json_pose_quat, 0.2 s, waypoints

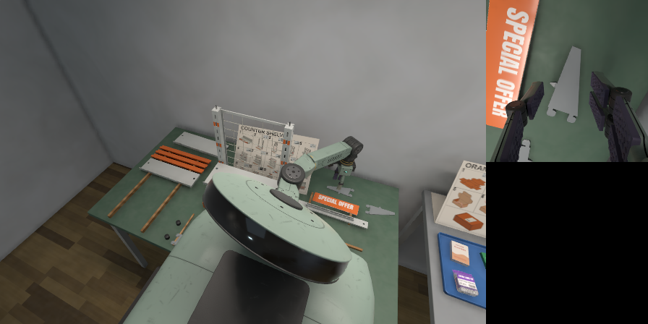R 886 -130 806, 0 0 -100, 97 25 0, 57. Base. Camera -74 -50 1796, 64 31 -70, 41 -91 -2
{"arm": {"position": [0.886, -0.130, 0.806], "rotation": [0.001, -0.611, -0.792, 0.001], "gripper": 0.057}, "base": [0.000, 0.000, 0.000]}

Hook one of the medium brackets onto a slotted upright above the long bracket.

{"arm": {"position": [0.887, -0.130, 0.792], "rotation": [0.001, -0.612, -0.791, 0.001]}}
